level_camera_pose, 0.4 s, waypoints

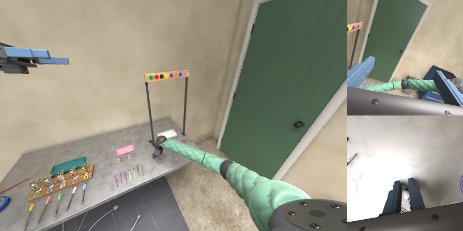R -172 824 695, -38 92 7, 18 0 98, 14. L -362 27 394, 93 7 37, 38 -22 -90, 110. Camera 846, 0 51 86, 100 0 0
R457706424462592507518500598014 L410507348593507537538478410110

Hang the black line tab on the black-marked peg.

R459665424446581523525489596009
